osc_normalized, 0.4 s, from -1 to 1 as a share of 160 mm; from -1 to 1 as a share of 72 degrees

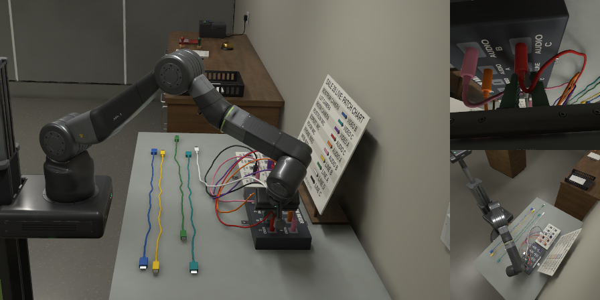R 634 -208 929, 0 61 -79, -100 0 0, 15. Base. Camera 369 -1478 1664, 9 91 -39, 100 -8 6

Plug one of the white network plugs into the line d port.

[-0.002, 0.003, -0.028, 0.002, 0.003, -0.003, 1.00, 0.000, 0.000, 0.000]
